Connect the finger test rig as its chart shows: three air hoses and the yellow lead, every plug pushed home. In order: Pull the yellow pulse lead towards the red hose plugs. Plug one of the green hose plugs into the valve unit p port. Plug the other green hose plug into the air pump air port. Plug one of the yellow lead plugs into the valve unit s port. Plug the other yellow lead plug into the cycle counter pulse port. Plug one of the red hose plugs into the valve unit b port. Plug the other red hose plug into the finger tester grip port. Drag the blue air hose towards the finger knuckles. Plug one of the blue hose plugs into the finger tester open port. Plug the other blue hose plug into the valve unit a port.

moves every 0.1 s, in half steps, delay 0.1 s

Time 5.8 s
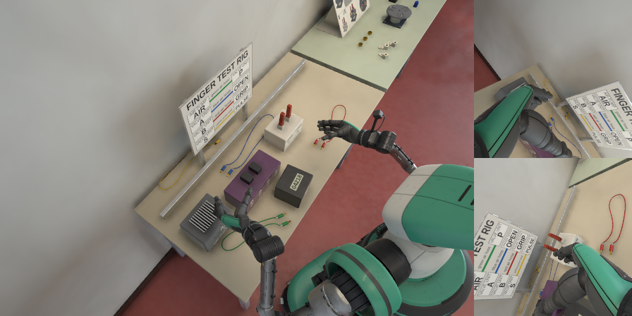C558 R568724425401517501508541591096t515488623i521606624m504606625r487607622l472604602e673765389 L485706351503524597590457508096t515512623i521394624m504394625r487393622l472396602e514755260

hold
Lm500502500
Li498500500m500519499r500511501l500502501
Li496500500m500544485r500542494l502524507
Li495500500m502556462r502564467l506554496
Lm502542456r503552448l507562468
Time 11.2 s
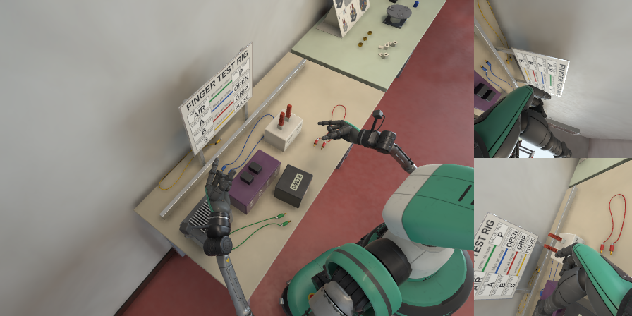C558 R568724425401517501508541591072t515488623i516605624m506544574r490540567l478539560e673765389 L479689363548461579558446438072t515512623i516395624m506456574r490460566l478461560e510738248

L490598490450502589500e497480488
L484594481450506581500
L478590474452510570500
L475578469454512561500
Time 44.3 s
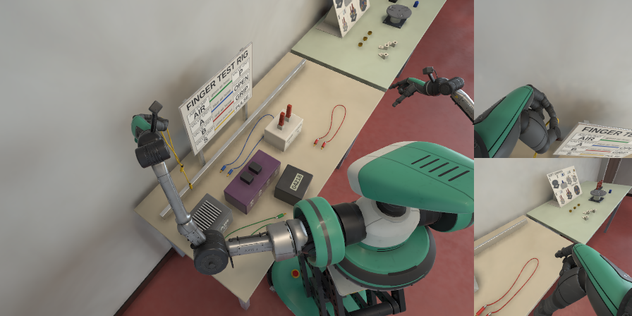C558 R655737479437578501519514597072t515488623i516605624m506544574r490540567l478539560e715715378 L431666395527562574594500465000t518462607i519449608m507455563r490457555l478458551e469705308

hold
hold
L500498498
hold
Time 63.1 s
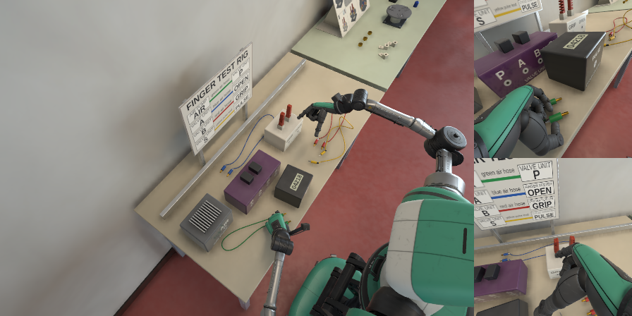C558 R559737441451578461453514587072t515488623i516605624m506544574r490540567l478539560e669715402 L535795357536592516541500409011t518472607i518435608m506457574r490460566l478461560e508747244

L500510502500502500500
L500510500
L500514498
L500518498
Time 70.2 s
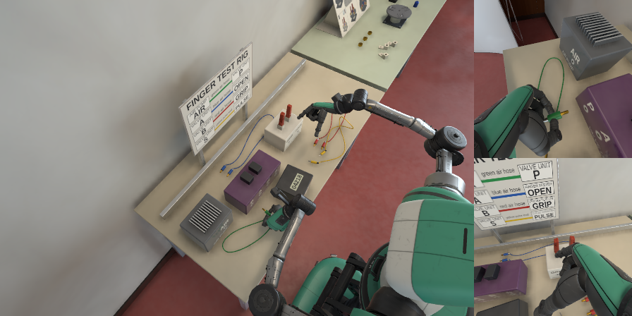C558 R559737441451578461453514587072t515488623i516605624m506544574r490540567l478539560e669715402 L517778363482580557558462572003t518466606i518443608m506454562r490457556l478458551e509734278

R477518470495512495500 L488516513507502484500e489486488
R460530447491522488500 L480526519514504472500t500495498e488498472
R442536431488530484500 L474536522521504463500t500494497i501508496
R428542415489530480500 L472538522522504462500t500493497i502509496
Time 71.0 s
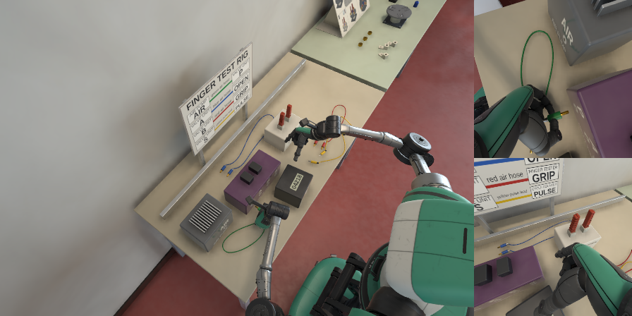C558 R537751415460584464481531593072t515488623i516605624m506544574r490540567l478539560e639732406 L510787371509568572542431560002t518466606i519443608m506454562r490457556l478458551e507738269

R434560431467476479500 Lt500495498i501506497
R450558450464476483500 Lt500496498i499505497
R466552468465480489500
R482544485472486494500
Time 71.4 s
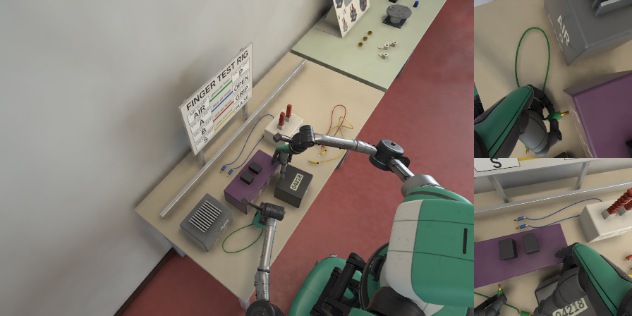C558 R525762402479578441474554580072t515488623i516605624m506544574r490540567l478539560e623736403 L510788372510567574540430558003t518466606i519443608m506454562r490457556l478458551e507738268

R493550487476490495500
R493556487480492494500
R493556485i503501500
R491508506500500498500t500501500i503501500 B500500500
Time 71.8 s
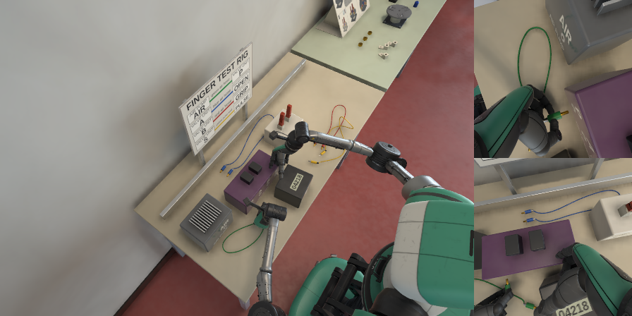C558 R525762402481574436470558576071t515488623i513603624m506544574r490540567l478539560e622736403 L511787371509567574541430558003t518466606i518443608m506454562r490457556l478458551e507738268

R491506504
Ri503504499
Ri501502499 L500496500
Ri502503499
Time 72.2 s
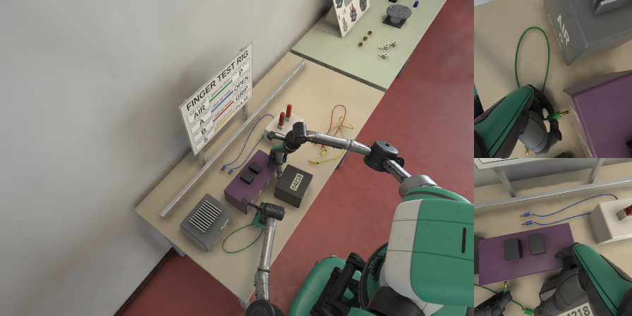C558 R523762403481576438471556578069t515489623i515603624m506544574r490540567l478539560e622735403 L510788372510567574541430558003t518466606i518443608m506454562r490457556l478458551e507738268

Ri502502499
Ri501501500
hold
hold
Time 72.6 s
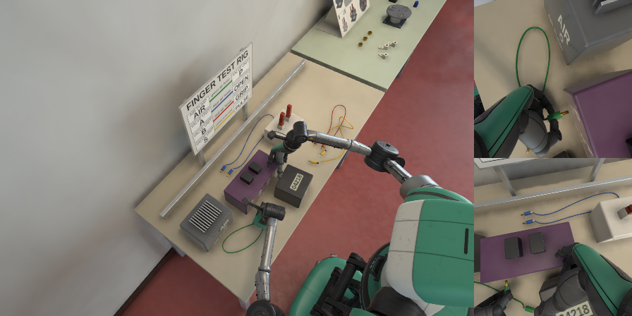C558 R524762403481575437471557577070t515489623i516605624m506544574r490540567l478539560e622735403 L510788372510567574541430558003t518466606i518443608m506454562r490457556l478458551e507738268

hold
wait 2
Ri500501499
hold
Ri500500499
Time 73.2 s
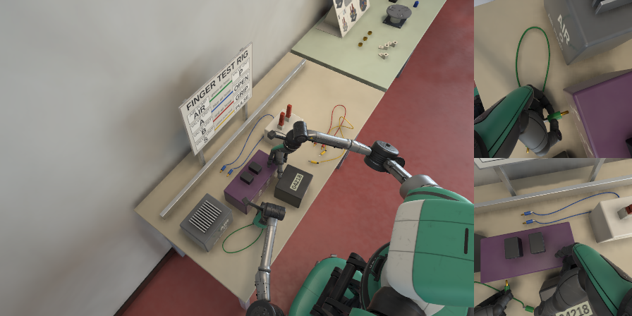C558 R524762403481575437471557577070t515489623i515605623m506544574r490540567l478539560e622735403 L510788372510567574541430558003t518466606i518443608m506454562r490457556l478458551e507738268

Ri500498500
Ri500497501
Ri500494502
Ri500492503
R501506496i501490503
Ri501489503
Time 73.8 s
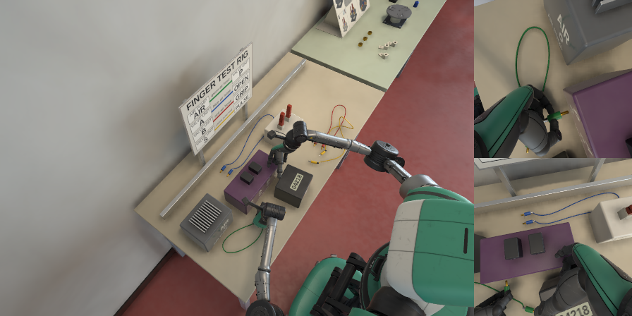C558 R524762404481575437471557577069t515489623i516602624m506544574r490540567l478539560e622735403 L510788372510567574541430558003t518466606i518443608m506454562r490457556l478458551e507738268

Ri500490502
Ri500493501
Ri499496501
Ri499505499
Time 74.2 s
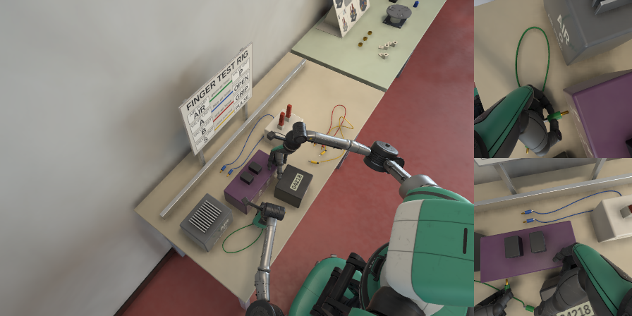C558 R524763403481574436471558576064t515489623i516591627m506544574r490540567l478539560e622736403 L510788372510567574541430558003t518466606i518443608m506454562r490457556l478458551e507738268

Ri499512498
Ri500512497
Rt500508501i500501499
R501496504t500514502i500493498 L502502500
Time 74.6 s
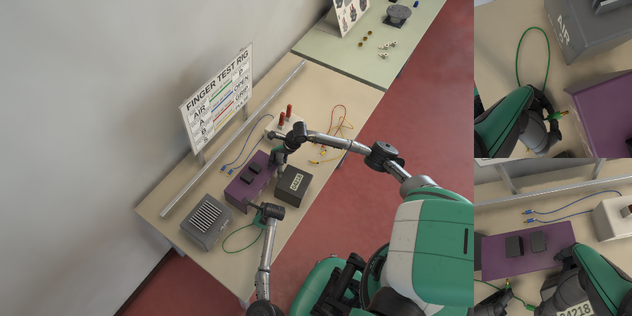C558 R524762402481574436471558576065t515490623i516597626m506544574r490540567l478539560e622736403 L510788372510567574541430558003t518466606i518443608m506454562r490457556l478458551e507738268

R501492504t500515499i499493499
R500490500t500513492 L502500498
Rt500512486i500495490
Rt501511485i501489483
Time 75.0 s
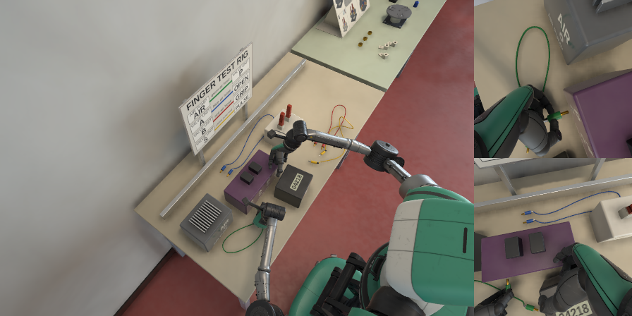C558 R524761403481574436471558576041t515509617i515588624m506544574r490540567l478539560e622735403 L510788372510567574541430558003t518466606i518443608m506454562r490457556l478458551e507738268

Rt501511489i501489483
Rt501513494i501491490
Rt500508498i501490498
Ri501489500
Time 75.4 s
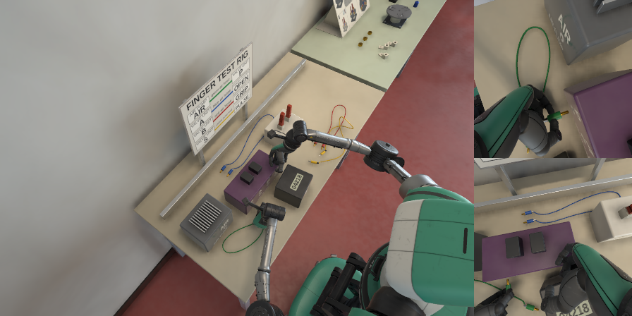C558 R524761403481574436471558576020t516523606i516574608m506544574r490540567l478539560e622735403 L510788372510567574541430558003t518466606i518443608m506454562r490457556l478458551e507738268

Rt501501500i501495500
Rt501502500
Rt500499499i500497498m500500499r500500499l501500499
Rt500499500i500497500m501500500l501500500
Rt500503500m500500501
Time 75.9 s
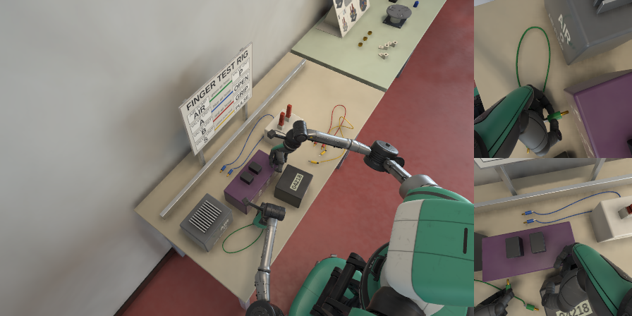C558 R524761403481574436471558576016t517525606i517567607m506543574r490540566l479539559e622735403 L510788372510567574541430558003t518466606i518443608m506454562r490457556l478458551e507738268

Rt500503500i500498500m500500501
Rt501508498i501494498m500500497r500500497l500500498
Rt500501500i500499500m500501500r501500500l499500500
Rt500503499i500497499m500500499r500500499l500500499
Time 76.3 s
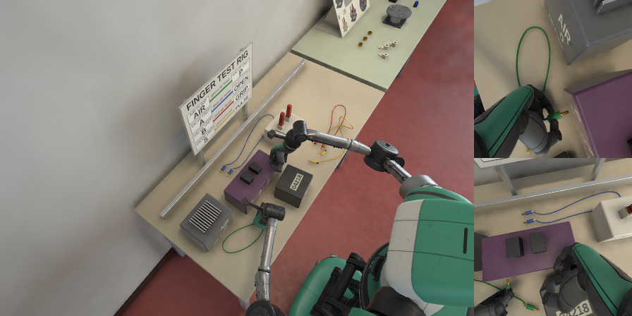C558 R524761403481574436471558576011t517528606i518564607m506543574r490540565l479539559e622735403 L510788372510567574541430558003t518466606i518443608m506454562r490457556l478458551e507738268

Rt500498501i499503501m500500502r500500502l500500501
R500500500498500500500
R501506496496498499500r500500501
R502512491494498499500
R502514489491498498500
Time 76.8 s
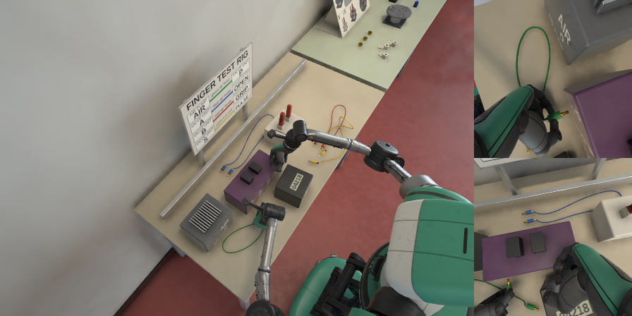C558 R524762402482573434471560574011t517528606i517565608m506543574r490540566l478539559e622736403 L510788372510567574541430558003t518466606i518443608m506454562r490457556l478458551e507738268

R502514489491498498500
R502514489493498497500
R502516489493498497500
R503516493
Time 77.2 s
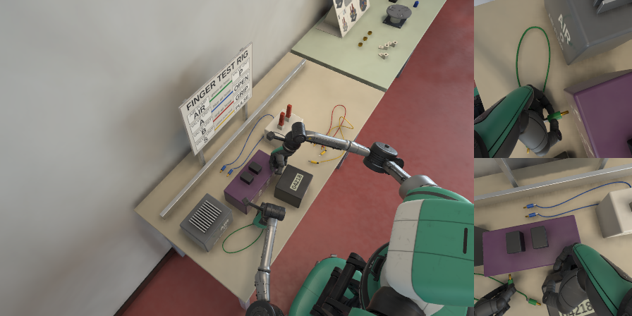C558 R524765400484569430471564571011t517528606i517565608m506543574r490540566l478539559e621737402 L510788372510567574541430558003t518466606i518443608m506454562r490457556l478458551e507738268

R501516496496498499500
R502516498
R500516498
hold
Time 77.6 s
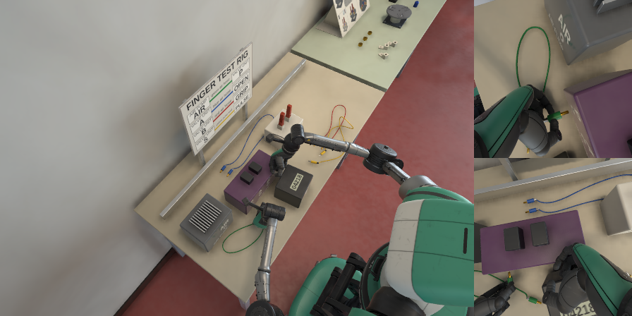C558 R524768399485568428470566569011t517528606i518565607m506543574r490540566l478539559e622738402 L510788372510567574541430558003t518466606i518443608m506454562r490457556l478458551e507738268

Ri500502501
R502506498
hold
Ri499503501 L498500502
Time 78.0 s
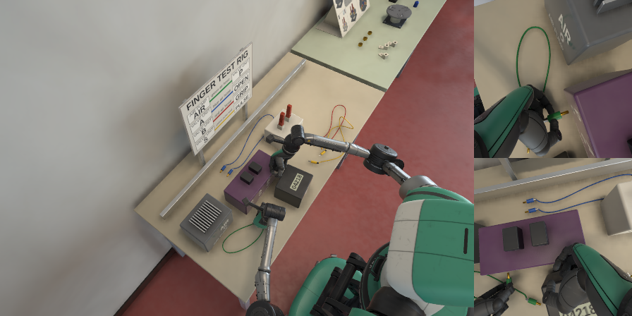C558 R525768399485568428470566569010t517528606i518564607m506543574r490540566l478539559e622738402 L510788372510567574541430558003t518466606i518443608m506454562r490457556l478458551e507738268

Ri499504502 L491500506500502500500t499496498
L486500509
Ri499504502 L487500507
Ri499504502 L493500506
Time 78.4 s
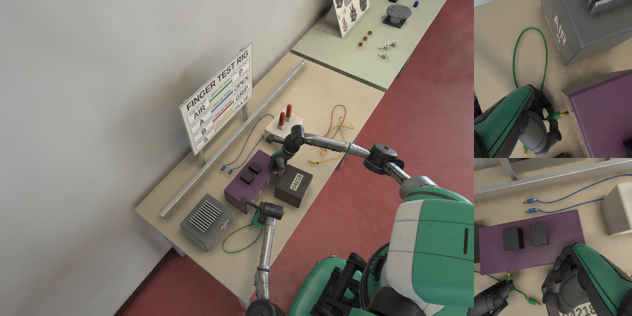C558 R525768399485568429470566569011t517528606i518564607m506543574r490540566l478539559e622738402 L508788373511567574541430558003t517466606i518443608m506454562r490457556l478458551e507738269

Ri499505502 L495500505
L495500505
Lt500495498i501506497
Lt501494497i501507496
Ri499504501 Lt502493497i502508496
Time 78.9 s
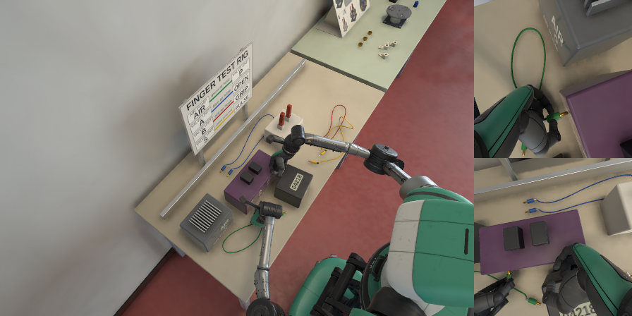C558 R525768399485568429470566569011t517528606i518565608m506543574r490540566l478539559e622738402 L508788373511567574541430558003t516466606i518443608m506454562r490457556l478458551e507738269

Lt502492496i502509495
L498498500t502489494i502512493
L503498495t502487493i502513492
L508500492i502514492
Ri499505501 L509502494t502488494i500512494
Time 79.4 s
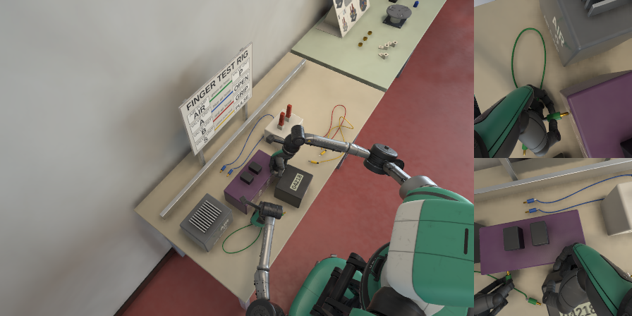C558 R525768399485568429470566569011t517528606i518565608m506543574r490540566l478539559e622738402 L508788373510567574541430558002t516466606i520443608m506454562r490457556l478458551e507738269

Lt502493496i500508496
L497504505498498498500t502494497i501507497
L493506508497498497500
Ri498505502 L495504505498498498500
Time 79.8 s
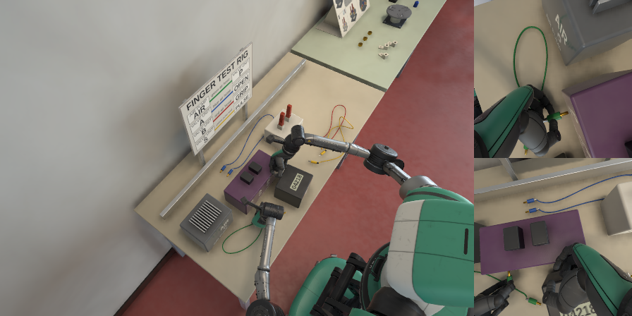C558 R525768399485568429470566569011t517528606i518565607m506543574r490540566l478539559e622738402 L509789373510567573540430559002t517466606i519443608m506454562r490457556l478458551e507738270

hold
hold
R500508500 L497500503
L495502505
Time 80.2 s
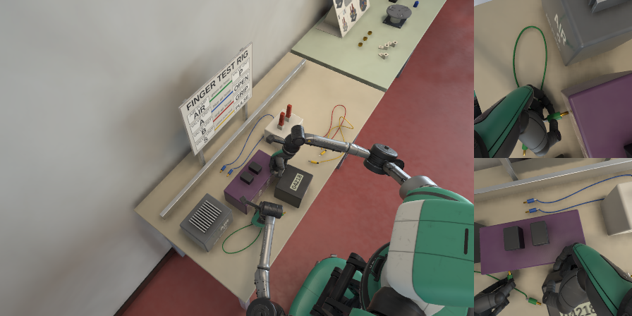C558 R525768399485568429470566569011t517528606i517565608m506543574r490540566l478539559e622738402 L508789373510568573540430559002t517466606i519443608m506454562r490457556l478458551e507738270

L493502506502498500500
L495502505
hold
hold
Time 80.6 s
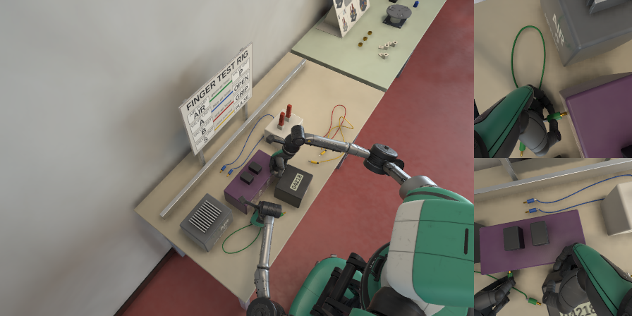C558 R525768399485568429470566569011t517528606i517565608m506543574r490540566l478539559e622738402 L508789374510567574539430559002t517466606i519443608m506454562r490457556l478458551e507738270

Ri498505502
hold
L498498502
R500512500 L496496501
R500516500 L494492501
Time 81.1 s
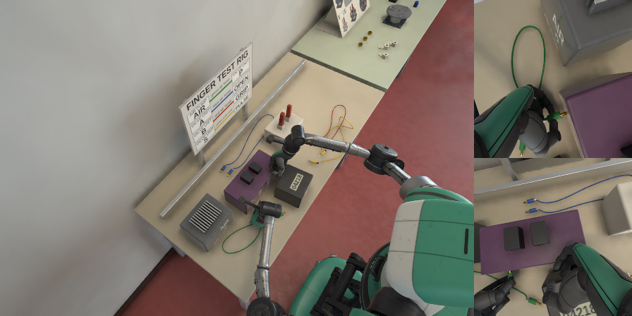C558 R525768399484568429470565569011t517528606i517565608m506543574r490540566l478539559e622738402 L507789374509567574539430559002t517466606i519443609m506454562r490457556l478458551e507738270

R500520500 L494494501t502492496i501509495
R500522498 L493498506t502491496i501510494
R500522498 L492500508t503489495i502511493
Ri498508503 L490500508t503488494i503512493
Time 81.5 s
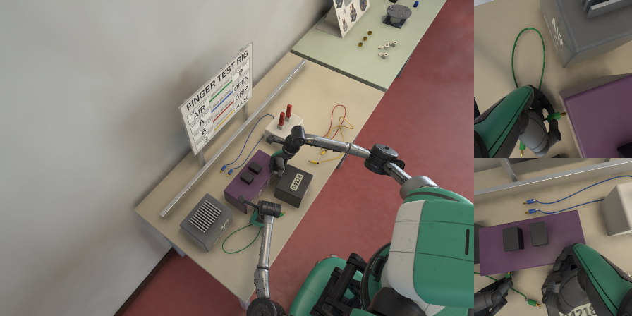C558 R524769399484569429470565570010t517528606i518563607m506543574r490540566l478539559e622738402 L507788374510567574539429559002t517466606i518443608m506454562r490457556l478458551e507738270

Lt502486493i502514492
Ri498509503 Li498515490
Ri498510503 L493498508i496515490
Ri498510504 L497502505500500500500i500516490
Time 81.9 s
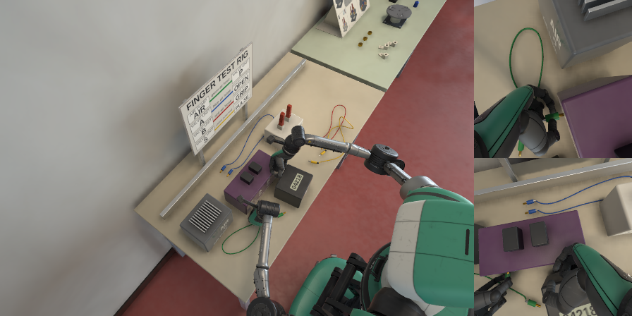C558 R524769399484569430470564570010t517528606i518563607m506543574r490540566l478539559e622739402 L506788374509567574539429559002t515465606i519443609m506454562r490457556l478458551e507737271

Ri497511504 L497502505
hold
Ri497512504 Lt506480488i505521485m500501501
R500524498 Lt506477485i506524482
R500526498 L493502506t506476484i506524481
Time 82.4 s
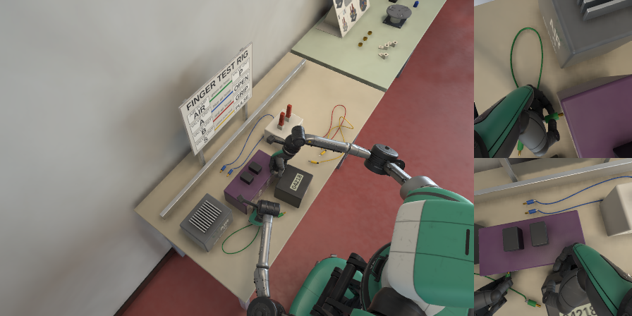C558 R524769399484569430469564570010t517528606i518563607m506543574r490540566l478539559e622739402 L506788374509567574539429559001t515465606i518443609m506455563r490457556l478458551e507737271

R499528496i497513504 L490502510
L488502513495500503500m500499499
Ri497514504 L485500516486500509500
L485500516479500515500
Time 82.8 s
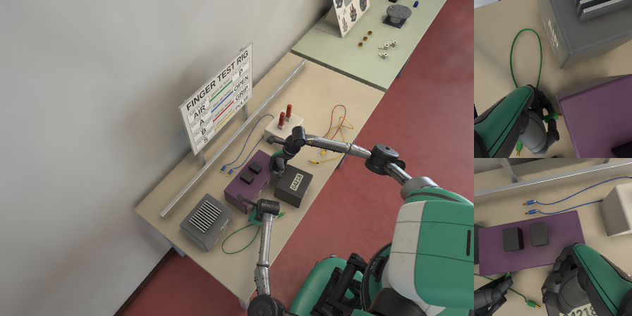C558 R524769399483570430469564571010t517528606i518563607m506543574r490540566l478539559e622739402 L505788375507570571541433562001t514464605i518443609m506455563r490457556l478458551e508736274

L485500516477500517500
Ri497515504 L485500516478500519500
R500528498 L483502516476500520500
L483502516475500518500
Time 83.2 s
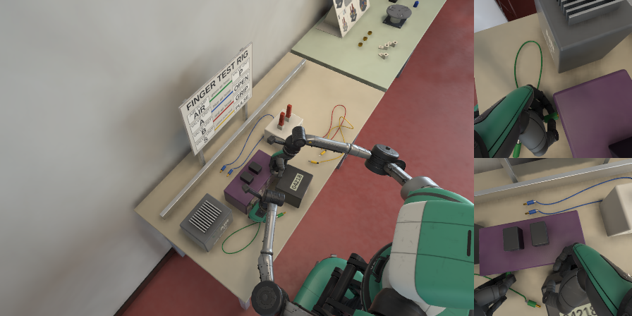C558 R524769399483570430469563571011t517528606i518564608m506543574r490540566l478539559e622739402 L504788376498581558548450572001t513464605i518442609m506454562r490457556l478458551e511733283

L485502514475500518500
Ri497515504 L488502513475500518500
L490502510476500520500
L490502510481500514500
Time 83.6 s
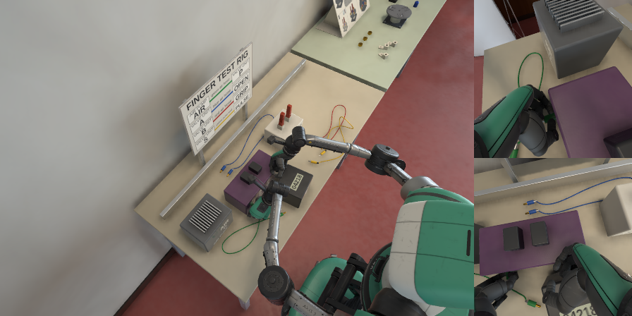C558 R525769399483570430469563571011t517528606i518564608m506543574r490540566l478539559e622739402 L503789376487589544554469578000t514464605i518442609m506454562r490457556l478458551e516729293

hold
L490502508497500503500
Ri497516504
hold
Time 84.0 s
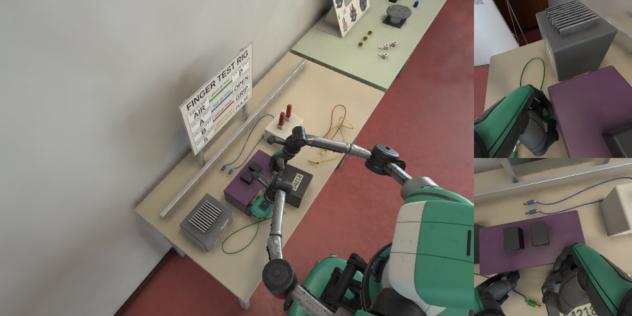C558 R524769399483570430469563571011t517528606i518564608m506543574r490540566l478539559e622739402 L503789376484590541555474580000t514464605i518442609m506454562r490457556l478458551e518729295

R500522498 L493500506t504488494i503514492
R503512495494498499500 L500500500500500498500t500501500i500501500
R506502499497498503500 L503500497i500499500
R512494510501500506500 Lt500502500i500499500
R525484529508500510500 Lt500502499i500498499
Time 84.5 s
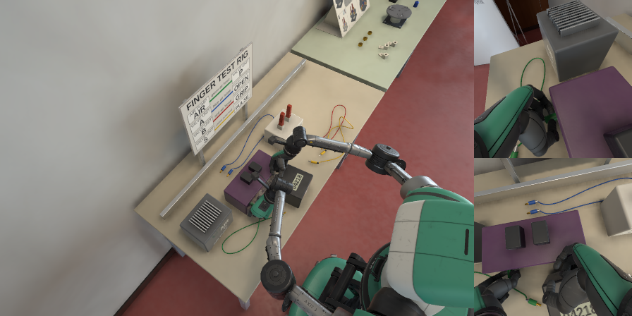C558 R525768398483569430467563571014t517528606i516570610m506543574r490540566l478539559e625739402 L503788376484590541554473580003t514466606i518441610m506454562r490457556l478458551e517729294

R544476550514500517500i499506500 Lt500503499i500498499
R559468565519502522500i501494498 L504498499500502500500t501508501i499492499m500501504r500501504l501502502
R570462577522502524500i502488497 L505496497500508502500t502506501i499493499m500501506l501502503
R574458584524502525500i502488497 L507492492498518502500t503502501i500496499r500502507l501502506
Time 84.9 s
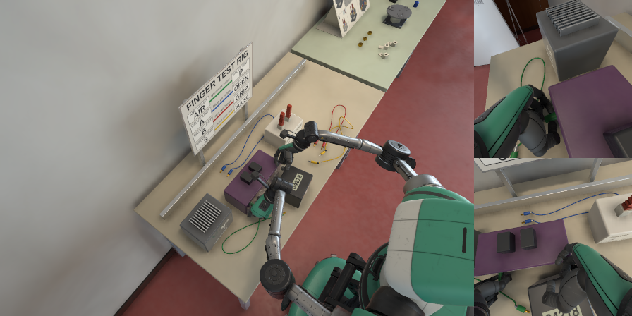C558 R534763410472574439461549578017t517528606i516576610m506543574r490540566l478539559e642735405 L504788376485590541555473579011t514471606i518436608m506455564r490458558l479459552e516729293

R574456586522502524500t500501499e597466495 L508492490497526503500m500500506
R574452584521500520500t500501500 L514490489497538503500i500501500m500500505r500500504l500501503
R571444581518500518500 L517488486497550505500t501500500m500501505r500500502l500500502
R563440574516502517500 L521490483495558507500m500501503r500500502l500500502
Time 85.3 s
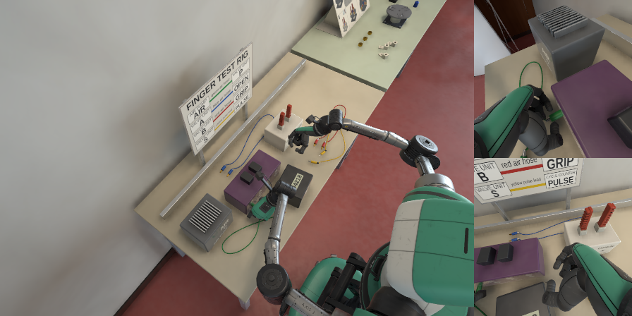C558 R549753428460577451454529584011t517529606i517566608m506543574r490540566l478539559e661726403 L506786374492590542572476565012t517472606i518434608m506456572r490459564l479461557e512726287

R555438564514502515500 L523492483496564509500
R544446550510500510500 L521492485498566509500m500500501r500500502
R530456536506500507500 L521494485499566506500l500500501
R517472521 L521496485500566508500
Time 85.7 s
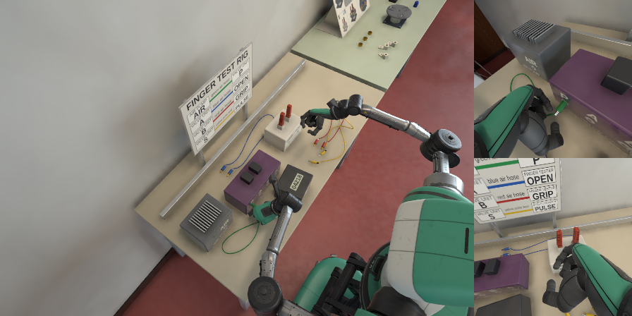C558 R559741441452577458453517586011t517529606i517566608m506543574r490540566l478539559e669718402 L511785370506591540595482527012t517472606i517434608m506457574r490459566l479461559e505723276

R506488509 L521496485500566508500
L521496485502564508500
L520496487502564508500r500501500
L520498487504566507500
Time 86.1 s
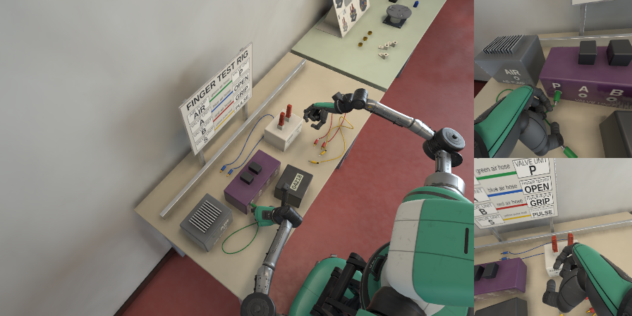C558 R560739443451577458453517587011t517529606i517566608m506543574r490540566l478539559e669717402 L516784367518592535597488481012t517472606i517434608m506457574r490459566l478461560e501720266

L518498488506566507500
L518496488506566507500
L516496490506566507500
L515494493507562505500
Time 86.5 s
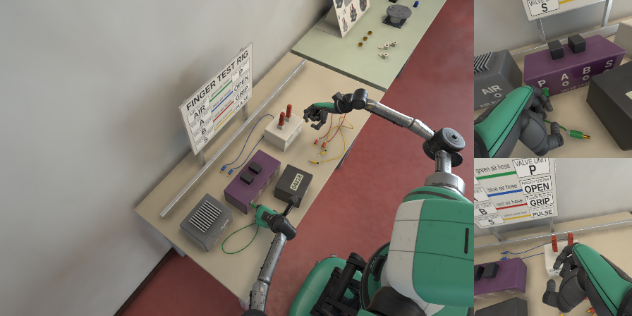C558 R560739443451577458453517587011t517529606i517566608m506543574r490540566l478539559e669717402 L521784365528592526578494438012t517472606i517434608m506457574r490460566l478461560e499717256

L511494494507556505500
L507494496507546503500
L502494500504534501500
L500494500504522501500
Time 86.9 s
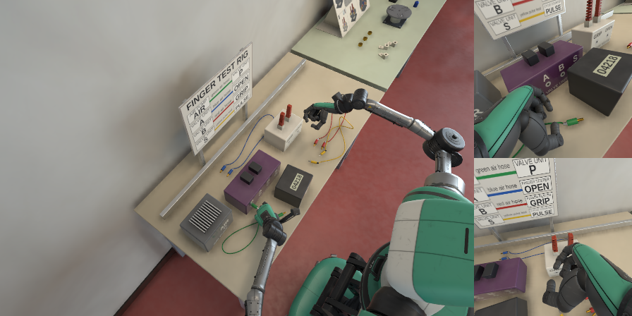C558 R560739443451577458453517587011t517529606i517566608m506543574r490540566l478539559e669717402 L523783363534592518549499413012t517472606i517434608m506457574r490460566l478461560e498713253

hold
hold
hold
L511514506
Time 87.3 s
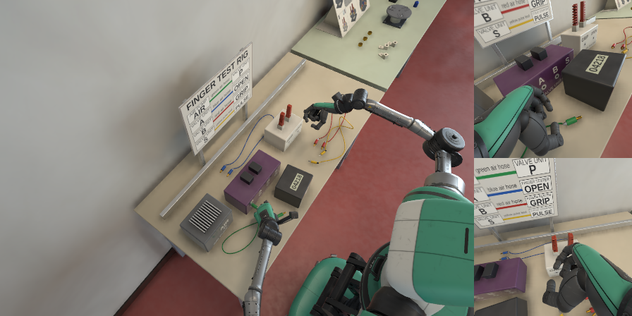C558 R560739443451577458453517587011t517529606i517566608m506543574r490540566l478539559e669717402 L523782363535592517543500410012t517472606i517434608m506457574r490460566l478461560e498712253

L521528512498500498500
L531544518
L531552518
L523552513
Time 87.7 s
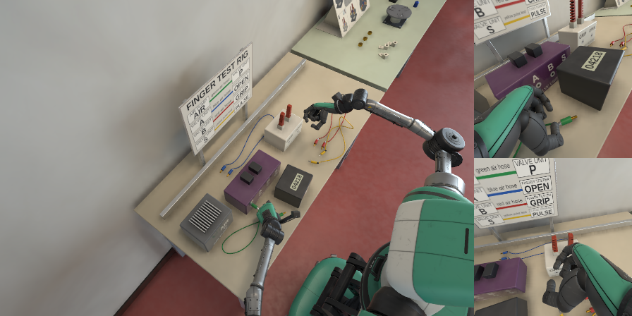C558 R560739443451577458453517587011t517529606i517566608m506543574r490540566l478539559e669717402 L527787365536592516543499410012t517472606i517434608m506457574r490460566l478461560e498716256

L511540506
L502522500
hold
hold
